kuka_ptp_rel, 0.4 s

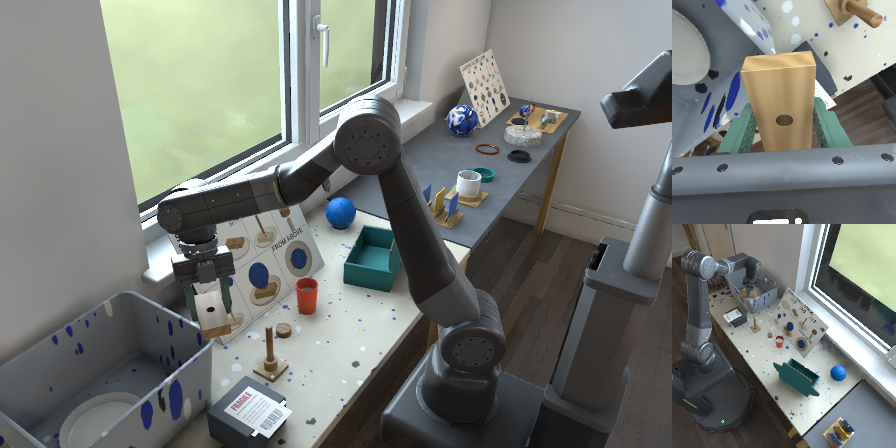R joints -28 36 73 13 78 59, 511 224 248, -21 14 -97, -57 -82 1, 54. Torso joints 426. Base. Camera -146 806 976, 46 -72 -52, -84 -55 2

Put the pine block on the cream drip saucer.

PTP_REL {A1 -4.32, A2 9.78, A3 -16.51, A4 1.44, A5 2.82, A6 15.96}
GRIP(43.5)
